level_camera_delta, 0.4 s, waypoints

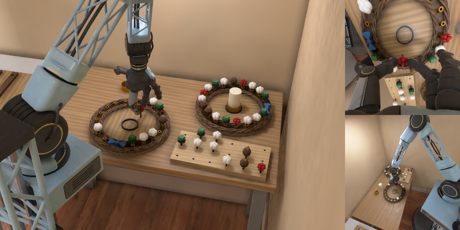R -113 1134 1423, 0 100 0, 46 0 89, 22, tips 0 -23 175, 30 95 176, 0 23 177, -30 95 176. Base. Camera 1271, 1 64 77, 100 -1 0

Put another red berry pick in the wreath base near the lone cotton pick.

R340508540500500500486t500521491i500500500m500466485r500500500 B500500500
